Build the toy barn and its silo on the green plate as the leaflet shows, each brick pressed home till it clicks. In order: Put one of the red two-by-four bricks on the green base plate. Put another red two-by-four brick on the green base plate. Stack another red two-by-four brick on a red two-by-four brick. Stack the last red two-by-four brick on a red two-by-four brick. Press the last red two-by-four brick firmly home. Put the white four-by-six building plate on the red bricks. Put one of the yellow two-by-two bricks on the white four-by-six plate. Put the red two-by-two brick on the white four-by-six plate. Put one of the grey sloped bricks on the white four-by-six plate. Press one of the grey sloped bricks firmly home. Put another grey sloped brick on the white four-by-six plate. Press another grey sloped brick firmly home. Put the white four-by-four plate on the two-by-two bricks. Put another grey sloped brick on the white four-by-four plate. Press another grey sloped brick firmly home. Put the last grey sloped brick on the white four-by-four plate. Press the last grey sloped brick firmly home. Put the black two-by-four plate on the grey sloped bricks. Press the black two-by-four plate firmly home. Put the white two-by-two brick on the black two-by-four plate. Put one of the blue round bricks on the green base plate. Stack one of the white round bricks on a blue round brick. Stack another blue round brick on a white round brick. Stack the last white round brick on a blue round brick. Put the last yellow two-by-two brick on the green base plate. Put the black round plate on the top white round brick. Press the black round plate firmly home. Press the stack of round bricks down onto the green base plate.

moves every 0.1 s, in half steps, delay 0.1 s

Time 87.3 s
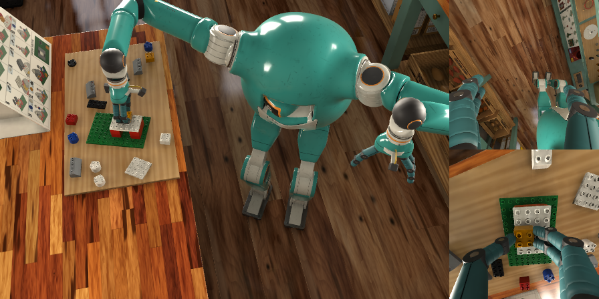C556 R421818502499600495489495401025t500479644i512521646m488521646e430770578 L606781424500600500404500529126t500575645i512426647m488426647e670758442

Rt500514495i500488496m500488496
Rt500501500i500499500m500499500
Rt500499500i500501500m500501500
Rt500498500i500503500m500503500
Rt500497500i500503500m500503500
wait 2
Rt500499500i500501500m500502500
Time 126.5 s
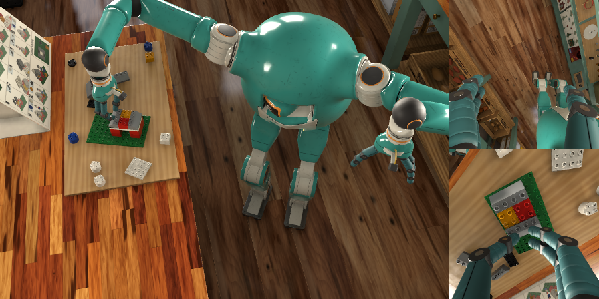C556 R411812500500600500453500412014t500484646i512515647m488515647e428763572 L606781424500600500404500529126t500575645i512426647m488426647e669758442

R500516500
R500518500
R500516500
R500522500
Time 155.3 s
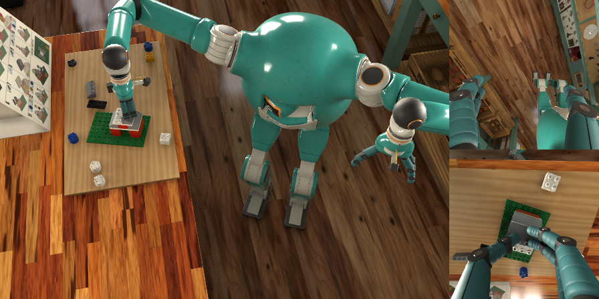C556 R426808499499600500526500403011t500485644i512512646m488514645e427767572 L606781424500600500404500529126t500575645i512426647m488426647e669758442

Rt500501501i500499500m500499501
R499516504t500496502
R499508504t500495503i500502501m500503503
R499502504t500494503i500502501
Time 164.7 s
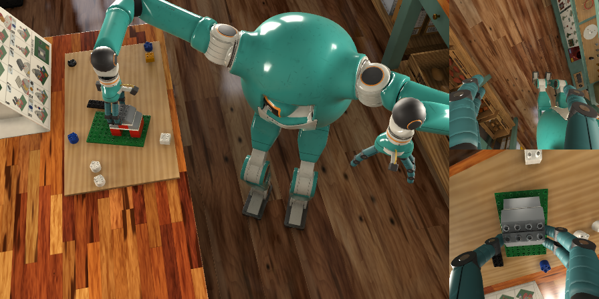C556 R417812499499600498487498401058t500463645i512537646m488538646e429764574 L606781424500600500404500529126t500575645i512426647m488426647e669758442

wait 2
Rt500512498i500490499m500490499
Rt500501500i500499500m500499500
Rt500499500i500501500m500501500
Rt500498500i500503500m500503500
Rt500497500i500503500m500503500
hold
Rt500498500
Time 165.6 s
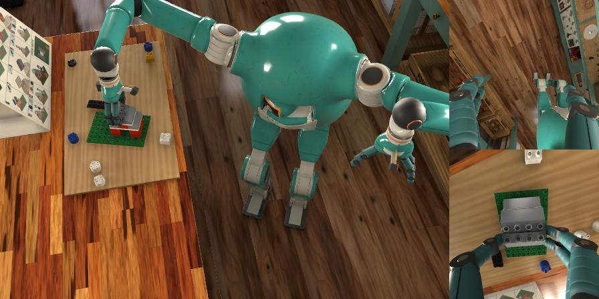C556 R417813499499600498487498401064t500460645i512540646m488540646e429764574 L606781424500600500404500529126t500575645i512426647m488426647e670758442

hold
R500492500
R500480500
R500470500
R500466500
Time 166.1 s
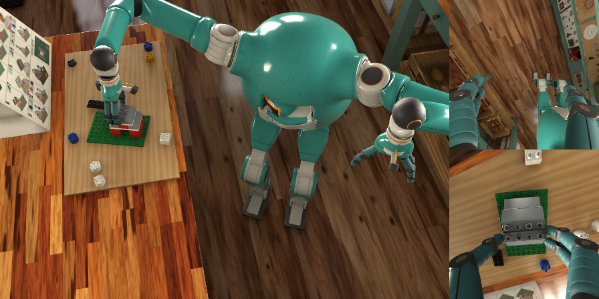C556 R417811499500600498487498401066t500458645i512541646m488541646e429764574 L606781424500600500404500529126t500575645i512426647m488426647e669758442

R500472500500502500500t500509500i500492500m500492500
R500486500500506500500t500512500i500488500m500488500
R498496501502512499500t500512500i500488500m500488500
R496500501502518499500t500512500i500488500m500488500
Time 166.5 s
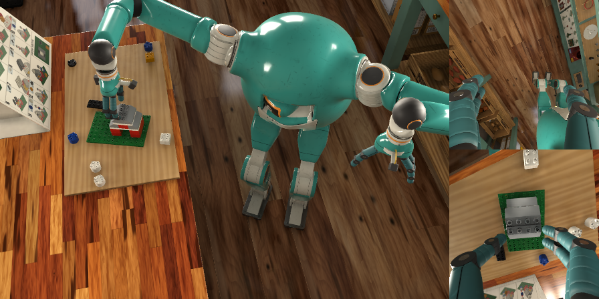C556 R417805499499600498485498401054t500464645i512535647m488536646e428764573 L606781424500600500404500529126t500575645i512426647m488426647e669758442

R496500501502524499500t500511500i500488500m500488500
R496500501500528500500t500511500i500488500m500488500
R496500501500528500500t500502500i500499500m500499500
R496500501502526499500t500508498i500494498m500494498
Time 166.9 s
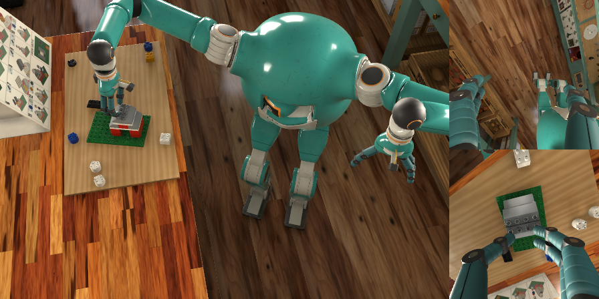C556 R416805500500600499469499405026t500478645i512521647m488522647e428763573 L606781424500600500404500529126t500575645i512426647m488426647e669758442

R496500501502522499500t500503500i500496500m500497500
R498500501500514500500t500504500
R498500501500508500500t500501501i500497501m500497501
Rt500506498i500495498m500495498
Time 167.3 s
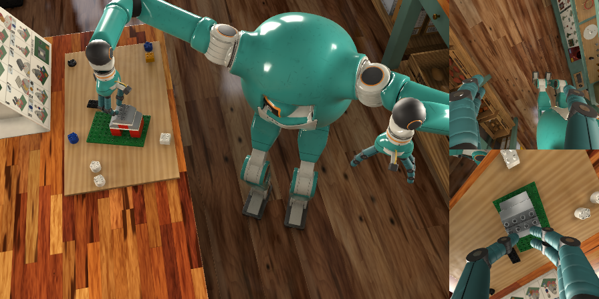C556 R416805500500600500454500411017t500483645i512517646m488518646e428763572 L606781424500600500404500529126t500575645i512426647m488426647e669758442

Rt500516493i500488495m500487495
Rt500502499i500497499m500498499
Rt500505498i500495499m500495499
Rt500491504i500507503m500506503
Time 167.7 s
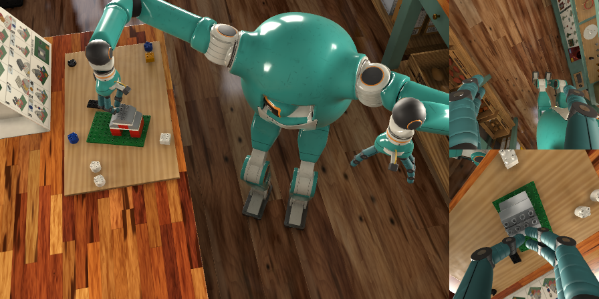C556 R415805500500600500453500412000t500493641i512509644m488510644e428763572 L606781424500600500404500529126t500575645i512426647m488426647e669758442

hold
Rt500493503i500506502
R500504500
R500512500
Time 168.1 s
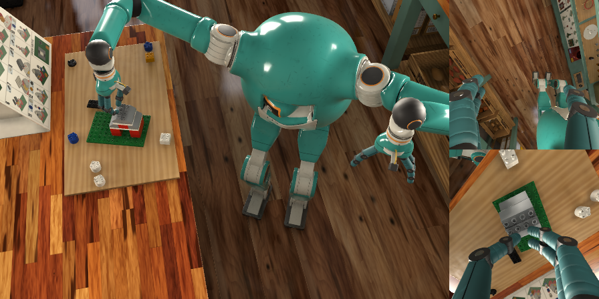C556 R415805500500600500453500412012t500485645i512514646m488514646e428763572 L606781424500600500404500529126t500575645i512426647m488426647e670758442

R500516500
R501516502
R501516502e504494505
R500522500
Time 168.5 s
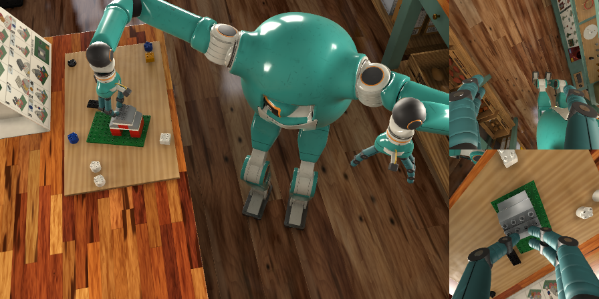C556 R415807500500600500453500412013t500485645i512515646m488515646e428763573 L606781424500600500404500529126t500575645i512426647m488426647e669758442

R500524500t500499501
R500526500t500502500i500500501m500498500
R498524501t500507498i500496499m500494498
Rt500511496i500492498m500491497
